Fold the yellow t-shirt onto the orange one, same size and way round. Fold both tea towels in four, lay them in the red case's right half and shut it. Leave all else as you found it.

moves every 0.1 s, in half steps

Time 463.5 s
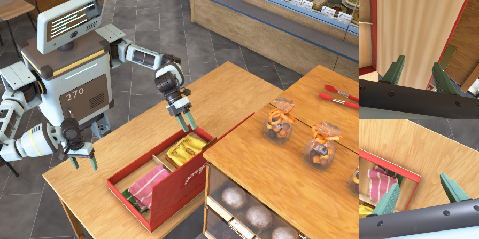C544 R389803485512599487403514518080e309760472 L505757495546569444548427451055e480750598

R442492499504484504500 L558464463493496486500
R446492499502486504500 L554466465493498486500
R468494498500492504500 L531480478
L510492493
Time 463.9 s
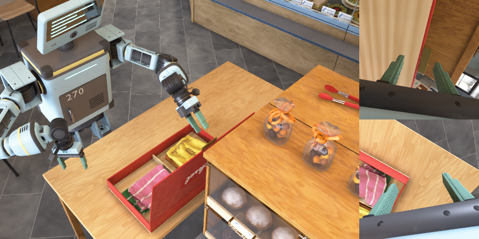C544 R378801485510599490401511509088e299758473 L515750489553562442542422454058e476746592

hold
hold
L500500500
hold
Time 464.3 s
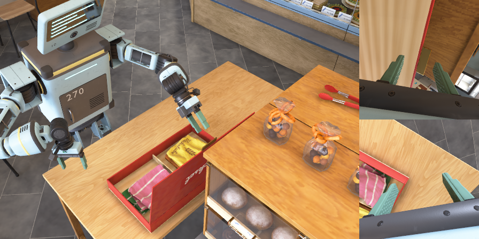C544 R378801485509599490401510509088e299758473 L515750489553562442542421455058e476746592

L502504494500498500503
R500500500 L507510484
L509514478500500498504
L511514477500500498500
